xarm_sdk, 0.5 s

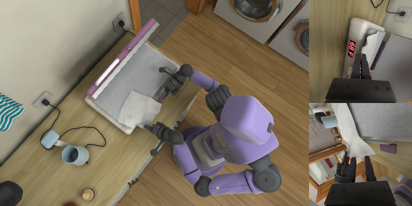R 204 -334 124, 81 21 -55, -53 -13 -84, 20. L 335 -237 114, 47 -66 -59, 35 -47 81, 2. Camera 378 -51 1214, -11 -24 -96, -89 46 -1
right.set_servo_cartesian([204.0, -334.0, 124.2, -123.3, 0.3, -75.4])
right.set_gripper_position(247)
left.set_servo_cartesian([334.9, -236.8, 113.9, 126.0, 0.5, 36.1])
left.set_gripper_position(23)

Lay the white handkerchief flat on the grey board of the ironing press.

right.set_servo_cartesian([268.3, -347.0, 142.6, -123.1, 0.3, -87.6])
left.set_servo_cartesian([335.8, -236.5, 114.0, 126.1, 0.4, 36.1])
left.set_gripper_position(0)
